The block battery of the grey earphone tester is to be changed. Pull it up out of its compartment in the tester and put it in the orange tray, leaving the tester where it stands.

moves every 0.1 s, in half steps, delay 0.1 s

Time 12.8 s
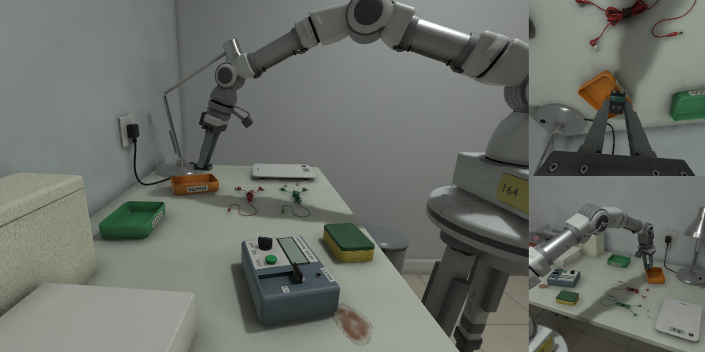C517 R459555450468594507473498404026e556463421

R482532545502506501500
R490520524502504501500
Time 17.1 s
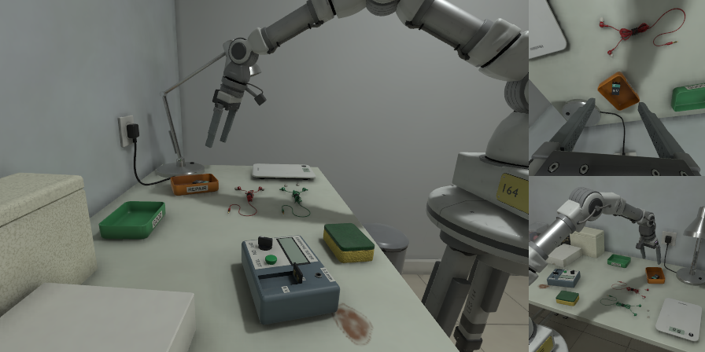C517 R468539453468594511469500405080e564449420

done
